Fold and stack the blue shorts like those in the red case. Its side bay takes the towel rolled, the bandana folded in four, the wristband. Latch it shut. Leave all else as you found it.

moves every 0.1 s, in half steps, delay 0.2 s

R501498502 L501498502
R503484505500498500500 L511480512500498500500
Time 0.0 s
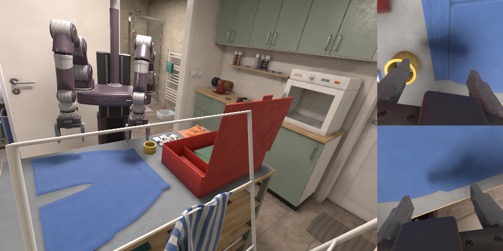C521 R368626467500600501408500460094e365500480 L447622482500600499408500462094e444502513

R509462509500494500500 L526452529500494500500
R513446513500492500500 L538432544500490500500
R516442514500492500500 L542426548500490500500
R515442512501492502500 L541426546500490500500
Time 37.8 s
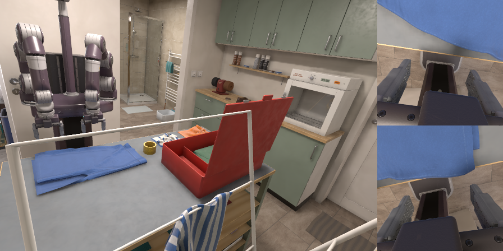C521 R336630475499600503418500442094e321506488 L379630503497600503418499442091e378507526

R516418487 L527418495
R517420485503498501500e476466523 L528422493503500501500e502484530
R519426484504496503500e485470514 L529426490e500480540
R521434483 L528434488
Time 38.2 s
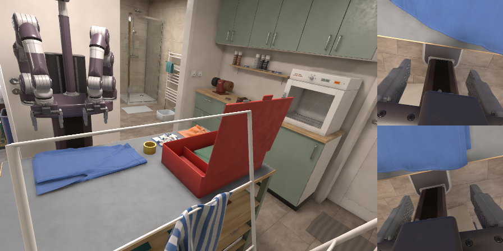C521 R338613473497600504420500440094e312498498 L384612503496600504418499442091e378498539

R519442484501498502500 L526442489503500501500
R512458489 L519458493
R506482495 L509482496
hold
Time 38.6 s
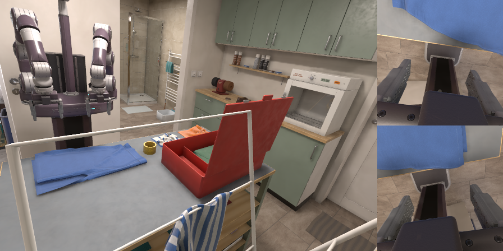C521 R342599469496600505421500439094e308493501 L390598500495600506418499442091e379495547

hold
R502500499 L502500499
R514508484 L514508484
R528516466 L527518464497500499500
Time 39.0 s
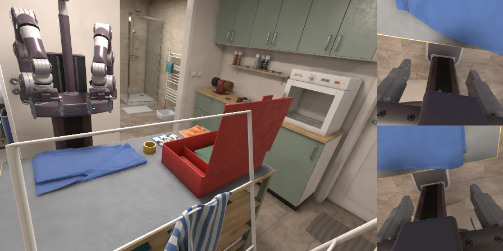C521 R343597468496600505421500439094e308493501 L391596500495600506418500442091e379494547

R537526454499500498500 L536526451
R542532450496500497500 L537532445497500499500
R544536449 L539538444496500497500
R544542449496500497500 L539542444
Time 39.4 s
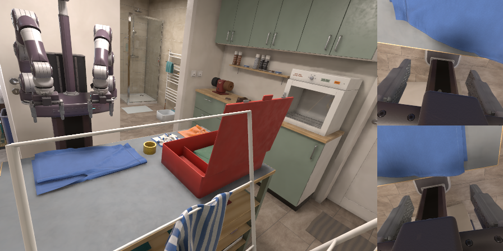C521 R348600462496600505421500439094e314495495 L395599493495600506418500442091e382497540

R544548449 L537548444496500497500
R541554448496502497500 L535554444496500497500
R540558451496502496500 L533560445496500496500
R537562454 L530562449
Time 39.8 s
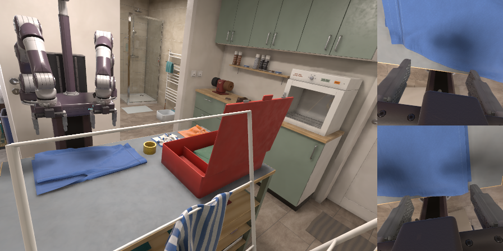C521 R357609451497600504421500439094e325502483 L404609480496600504418500442091e388505527

R534564461496500496500 L526564453495500498500
R529564465494500496500 L521566458495500498500
R525564470 L519566461496500496500
R523564475 L514564466
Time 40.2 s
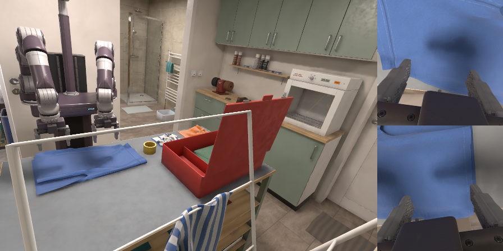C521 R365623440499600502420500440094e334513473 L410622469498600503418500442091e393517515

R519564479 L508564471
R514562484 L504564478
R510558488 L503560483
R509552491 L500552487
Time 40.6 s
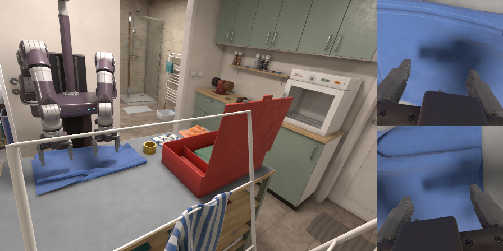C521 R370637434499600501420500439094e341524465 L414636461499600502418500442091e396530506

R505534497 L498532492
R501516502 L499514498
R499506503 L498506501
R499504503 L499506503
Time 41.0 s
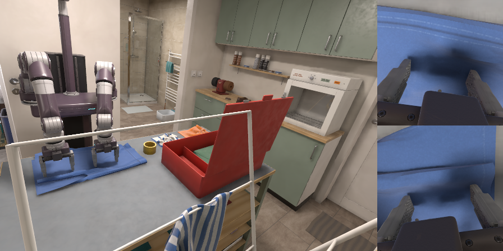C521 R372648432499600501420500440094e344533461 L414647458499600501418500442091e398539502

R500504500 L499506503
R500506500 L499506503
hold
R499500503
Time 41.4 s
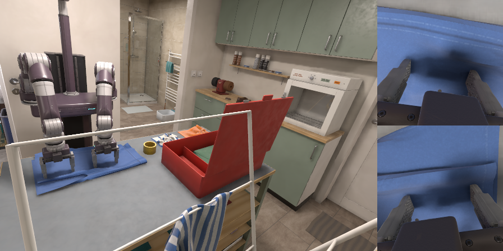C521 R372649432500600500420500439094e344535461 L414649458500600501418500442091e398540501

hold
hold
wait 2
R497498504
hold
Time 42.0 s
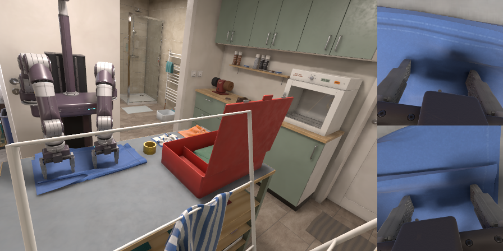C521 R372650432500600500420500439093e345535461 L414649458500600501418500442091e398541501

hold
hold
R502500499 L502498499
R504500496 L503500496
R505500493 L504500496
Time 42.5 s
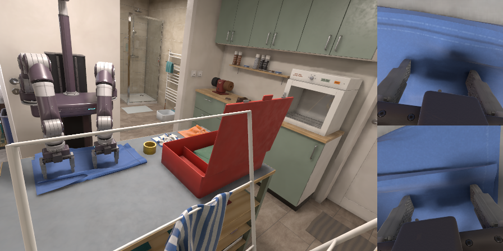C521 R372650432500600500420500439093e345535461 L414649458500600501418500442091e398540501

R507498492 L504498496
R507498492 L506498495
R505500493 L504500496
R505500493 L504500496
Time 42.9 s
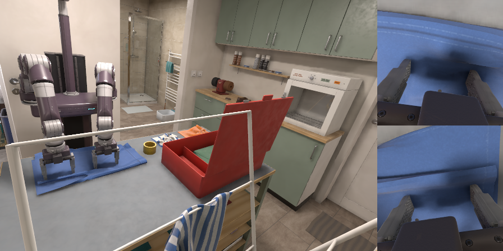C521 R373650430500600500420500440093e345536460 L415649457499600501418500442091e398541501

R505498493 L504500496
R507498492 L504500496
R506500495 L504500496
R504500498
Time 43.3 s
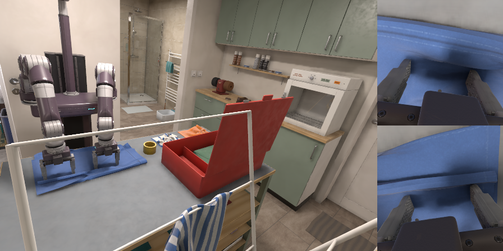C521 R374650429500600500420500440093e345537460 L416650455499600501418500442091e399543501

hold
hold
R503500496 L502500499
R505500493 L503500496
R507500492 L504500496
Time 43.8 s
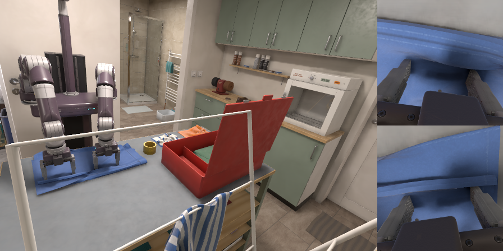C521 R375650428500600500420500440093e346538459 L416650455500600501418500442091e399543500

R507498492 L504500496
R507498492 L504500496
R507500492 L504500496
R507500492 L504500496
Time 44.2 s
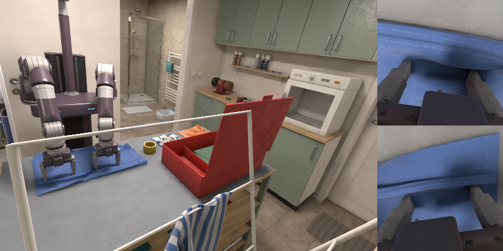C521 R376650426500600500420500439093e346539459 L417650454499600501418500442091e399544500

R507498492 L504498496
R506496495 L505496497
R503494496 L504494498
R502492499 L502492499
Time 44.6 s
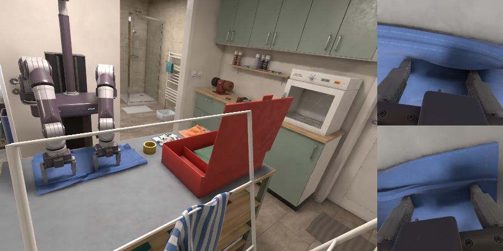C521 R378650424500600500420500439093e347540458 L418650453499600501418500442091e400545500

R502492499 L502492499
R504494496 L503494496
R509496491 L506496495
R510498488 L507496492
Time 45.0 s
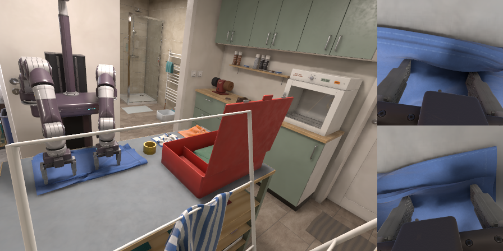C521 R378649423500600500420500440093e347540458 L419648452500600501418500442091e400545500

R510498488 L507496492
R510498488 L506498495
R512496487499502498500 L506498495
R510498488 L505496493
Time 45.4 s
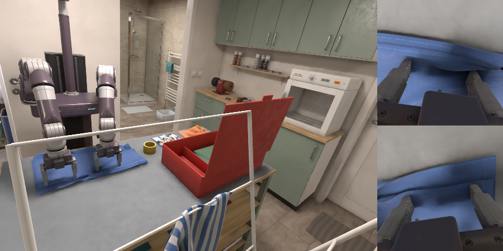C521 R381649421500600500420500439094e347542457 L420648450500600501418500442091e400546499

R508498489 L505496493
R505498493 L504498496
hold
hold
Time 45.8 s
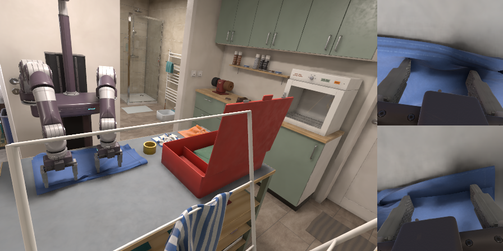C521 R383649418500600500420500440093e348544456 L422648448500600501418500442091e401548499

hold
hold
R497474504 L497476504
R496448506 L497452504
R494432510 L495438507
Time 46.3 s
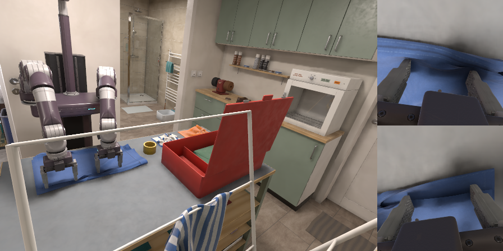C521 R383649417500600500420500440093e348545456 L422648448500600501418500442091e401548499

R490430512 L493434513
R484426517 L488430517
R476426523501498502500 L485428523500502500500
R463424532 L480424532
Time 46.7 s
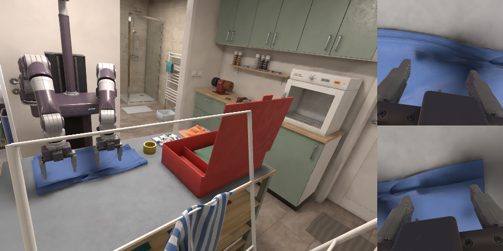C521 R382636419501600500420500440094e345535459 L421636449500600500418500442091e400539502

R454424541 L476422541501502502500
R444424548 L469424549501502502500
R438426554500498500500 L465426556
R435430557 L463430556500502500500
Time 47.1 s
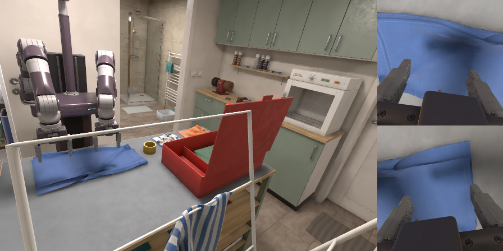C521 R375620425500600500420500439094e338520466 L417620455500600500418500443091e396524509

R435436557 L462436557503504501500
R437442557 L462446557
R439446553 L461452556
R440452555 L459456556504500503500
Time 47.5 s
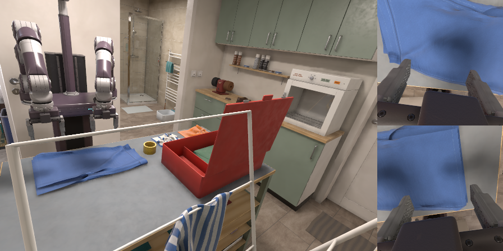C521 R362606436501600499421500439094e326504478 L410606467500600500417500445091e390510521

R440458555 L456460556
R442462554 L456466556504500503500
R445466550 L459472552
R451472545 L462478548504500503500
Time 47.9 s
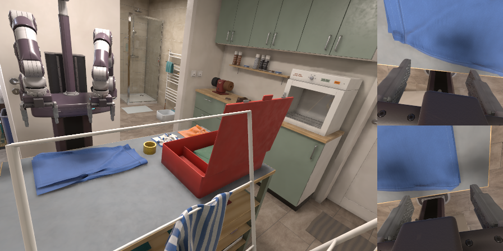C521 R349596448501600499421500439094e314496491 L401597479499600501416500445091e384501533

R459480539 L467482541
R474488524 L479490526503500501500
R489494510
L500500500
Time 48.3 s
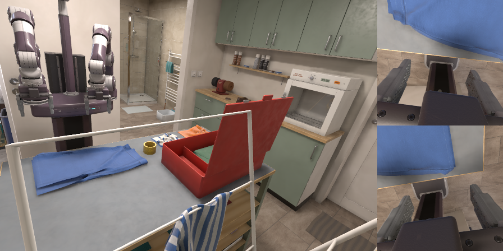C521 R339590457501600499421500439094e304492503 L393592489498600503416499445091e380496543

R502500499501500502500
hold
B501499500
B506493500
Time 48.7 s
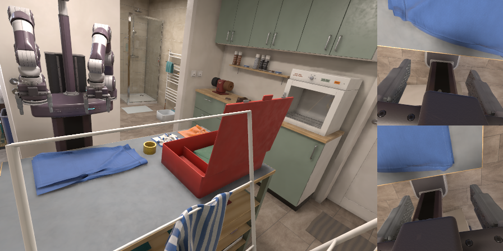C521 R338589458500600500421500439094e303492504 L392591490498600503416500445091e379495543

B516482501
B526471502
B532465502
B531465501
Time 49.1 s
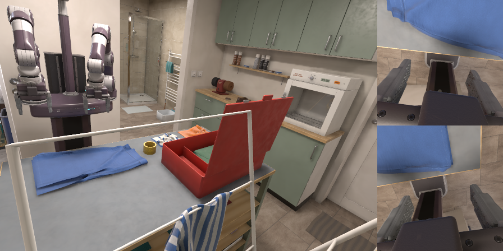C521 R338588456500600499421499439094e303492499 L392591487497600503416499445091e379495539

B524472501
B514485501
hold
hold
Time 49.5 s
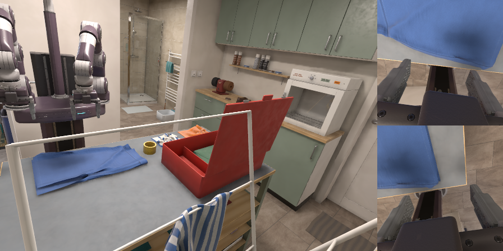C521 R334590433500600501421500438094e300492481 L388592465498600504417500445091e375495521

hold
hold
hold
hold
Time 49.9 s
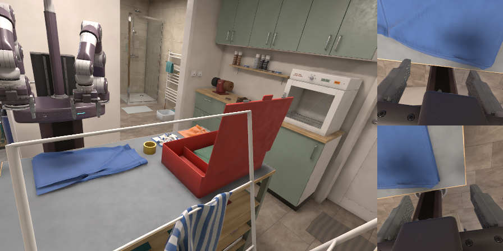C521 R335589436500600499421499438094e300492480 L389591467497600503417499445091e375495520

hold
hold
R499508512 L505502484497500499500
R499522516502500499495 L509508460496500497500
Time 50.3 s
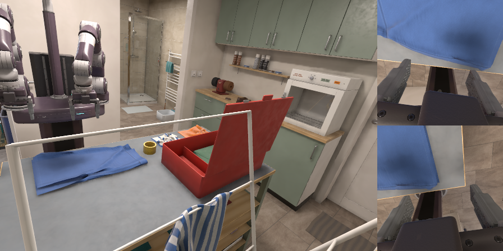C521 R334589434500600500421500438094e300492479 L389591465498600504417500445091e375495519

R500530518501500497500e507494492 L511514445496498496500e504512478
R499532521501500497496e509494491 L511516441495498494496e505522457
R498532523501500497500e509500491 L509518437495498494500e505522453
R498536523501500497496e508506489 L505520435492498493497e505526453
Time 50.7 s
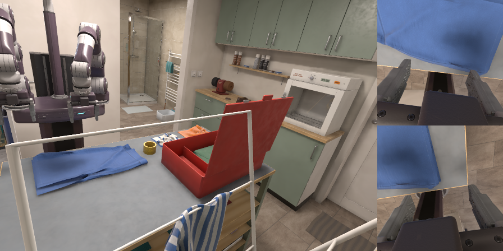C521 R334593437501600500421501438089e301492478 L390593459499600501417500444091e376498514

R498538523503500496500e512508487 L501524435492498493500e502528454
R499540525503500496495e514508484 L497526437492500493497e499530453
R500542522e518510482 L493530437492500493500e495530455
R501544520501500497496e522512478 L490534440491498491497e494532456
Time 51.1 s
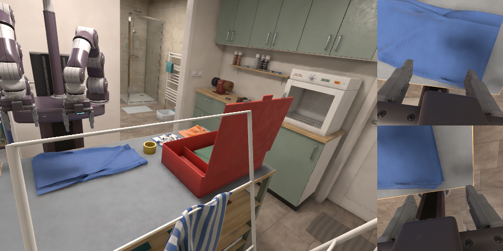C521 R334601441503600502421503438080e303492476 L391598445504600498418502443084e377504503

R500546518503500496500e526514471 L482536446492498493500e488534459
R502548517503502496497 L475538450492498493496e486534460
R503548514503502496500 L465542453496496493500e479538454
R504548512503500496500 L456544453499496494496
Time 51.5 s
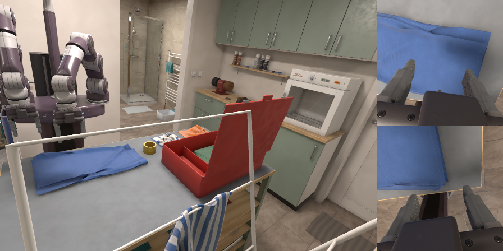C521 R335611445504600503421505438071e308495471 L389605432509599493419503442078e375511494

R503548510503498496500 L450548454499496494500
R502546508502500495497 L449552456497496495496
R500546509 L452554462498496496500
R502544508501500497500 L455552469500496496500
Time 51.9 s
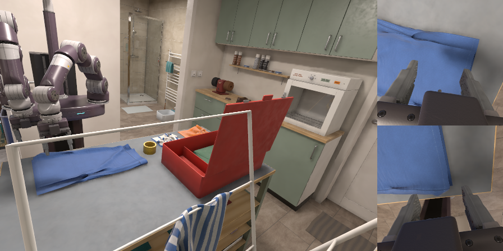C521 R335622447507600505421508439068e314500464 L380615421514599493420507440070e370520484

R502542508501500497500 L463554476500496496500
R503540505503500496500 L473554482500498496497
R503536505 L482554487
R503534505501500497497 L484554490501500497500
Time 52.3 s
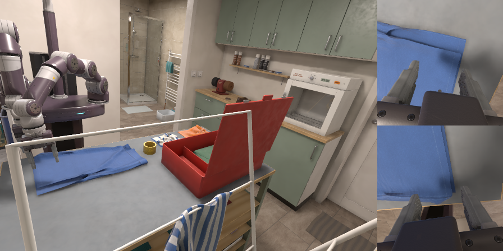C521 R336633448509599506421511439065e317509460 L371627414518598494423510437066e364533476

R503530505501500497500 L487550493
R502526504501500497500 L491544496501500497500
R501514502 L496526500
R501504502
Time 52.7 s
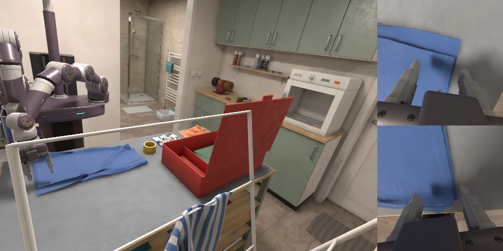C521 R336641449511599508422513439062e318516459 L367638411520598495423513437063e361543471

hold
hold
L501498502
hold
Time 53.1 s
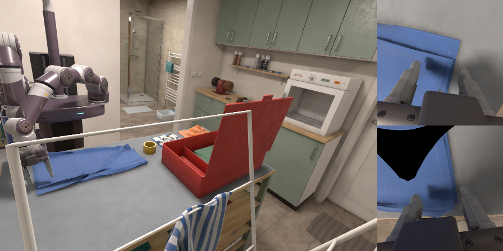C521 R336643449511599508422514439062e317519459 L367642411521598496423514437063e360546470

hold
hold
R499510503 L501510502
R499522503 L501522502
R501528502 L501528502
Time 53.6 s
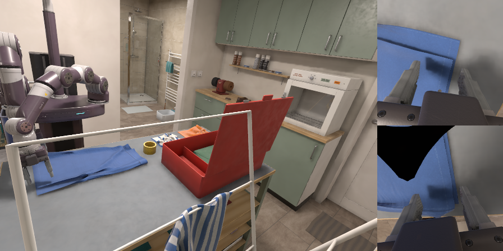C521 R336643449511599508422514439062e317519459 L367642411521598495423513437063e360547470

R500526500 L501526502
R499518503 L500518500
R499508503 L501510502
R501504502 L501504502
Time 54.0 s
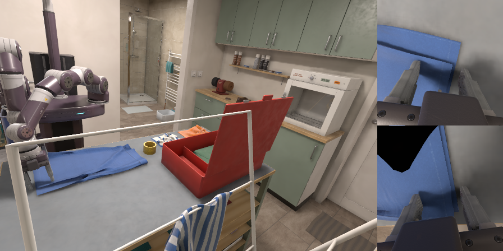C521 R336649449511599508422514439062e318524458 L367648411521598496423514437063e360551469

R499506503 L501504502
R499506503 L501506502
R501508502 L501508502
hold
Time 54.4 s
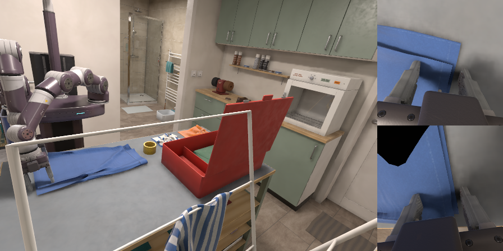C521 R336650449511599508422514439062e318526458 L367649410521598495423513437063e360552469

hold
R501506502497500504500 L502508504496500504500
R502506504493500508500 L502506504491502509500
R502504504495500507500
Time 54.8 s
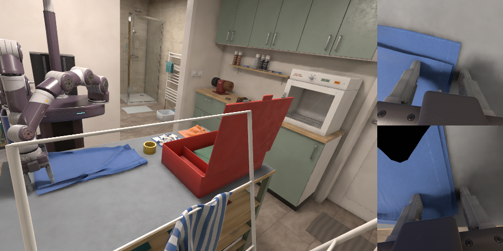C521 R336650449510599507422512439062e319526457 L367649410520598494423512437062e361552469

R501502502498500501494 L502502504499500503493
R504500503501500497500 L503502505
R505500506501500497493 L504500507501500497491
R505500506501500497500 L505500506
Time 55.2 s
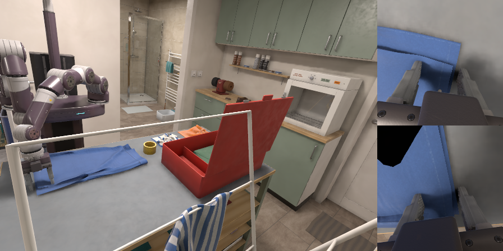C521 R336651449505600504421507439057e324525457 L367650410515598491422506437056e362550470

R505500506501500497494 L505502506501498497493
R508500507502500499500 L506500508
R508500507502500499493 L506500508502500499494
R508500507503500496500 L509500509504500498500
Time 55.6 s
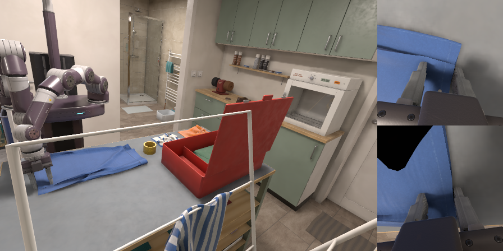C521 R337651450507600504421508439044e323525458 L368650411517598491423508437043e362550470

R506500508503500496494 L508500507503500496494
R506500508503500496500 L506500508503500496500
R505500506503500496494 L506502508503498496493
R505500506503500496500 L508502507504498494500
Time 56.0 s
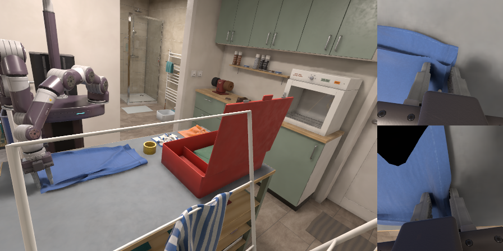C521 R339651451509599507422511439031e322526459 L369650412518598493423510437032e363550470

R506500508504500496493 L508500507504500494494
R506500508504500494500 L509502509504500496500
R506502508504500494493 L507502510504498496493
R506502508 L508502507
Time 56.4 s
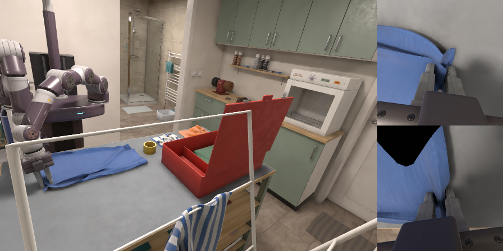C521 R340651452512599509422515439020e320526459 L370650413522598496424514437020e362550469

R506502508502500499492 L508504507501500497493
R506502508500500500492 L509504509499500498493
R505504506500500500495 L509508509500500500495
L507508505502500499495
